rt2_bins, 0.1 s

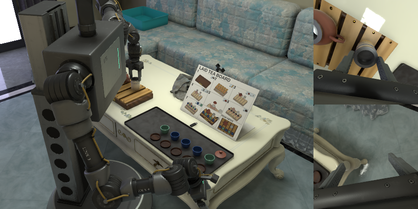R 559 -189 547, 47 14 -87, 13 -99 -9, 110. L 27 671 583, 1 0 -100, 93 -36 1, 58. Base. Camera 522 -1007 1505, -17 82 -54, 98 21 0

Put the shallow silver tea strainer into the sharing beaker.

0 128 128 128 128 128 128 0 128 128 129 128 128 128 130 128 128 128
